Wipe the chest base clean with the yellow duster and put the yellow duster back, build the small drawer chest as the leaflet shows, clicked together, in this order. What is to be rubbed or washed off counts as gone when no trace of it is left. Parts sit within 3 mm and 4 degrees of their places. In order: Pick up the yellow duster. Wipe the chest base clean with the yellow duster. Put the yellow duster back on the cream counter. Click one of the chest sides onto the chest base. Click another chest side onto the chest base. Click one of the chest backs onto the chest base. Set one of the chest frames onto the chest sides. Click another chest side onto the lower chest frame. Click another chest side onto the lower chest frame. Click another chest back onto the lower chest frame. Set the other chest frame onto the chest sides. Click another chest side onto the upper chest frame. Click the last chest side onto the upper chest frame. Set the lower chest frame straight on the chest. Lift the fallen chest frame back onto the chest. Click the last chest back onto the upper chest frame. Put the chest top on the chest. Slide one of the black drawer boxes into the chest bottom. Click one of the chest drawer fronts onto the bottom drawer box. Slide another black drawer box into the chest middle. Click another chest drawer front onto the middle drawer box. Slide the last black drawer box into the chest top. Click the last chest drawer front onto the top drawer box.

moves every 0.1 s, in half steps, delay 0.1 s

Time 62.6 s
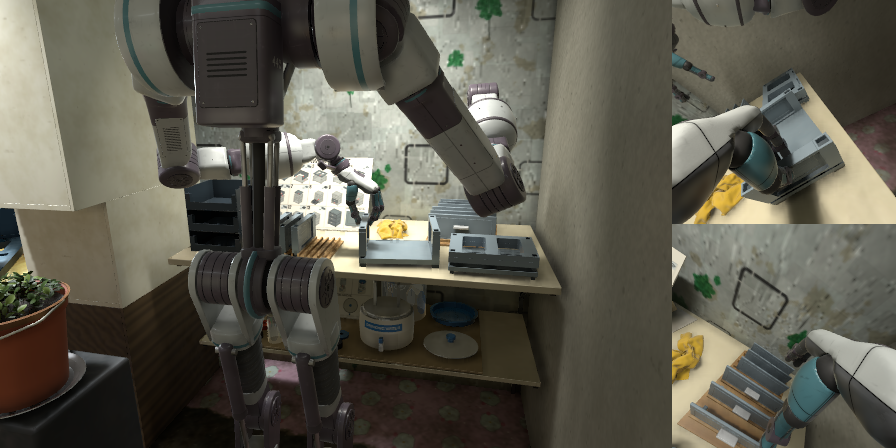C515 R615556639500600500525500597119t521486652i530630654m506630655e593550512 L522592602500600500401500513015t522459653i530423654m506423655e387542582

L498510500
L500512500
L500516500
L498518500
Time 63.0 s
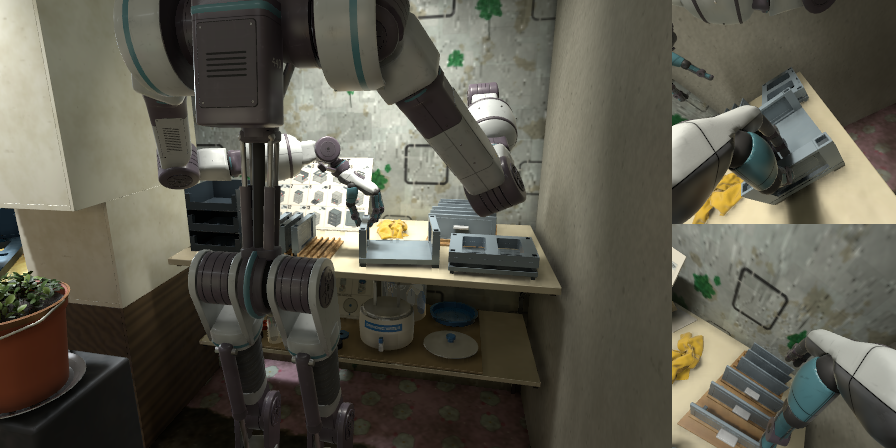C515 R615556639500600500525500597119t521486652i530630654m506630655e593550512 L522593602501600501401500513015t522459653i530423654m506423655e387542581

L498518500500500500500
hold
hold
R503504514502500500500t500503501i500497501m500497500 L500512500t501489497i500507498m500504499
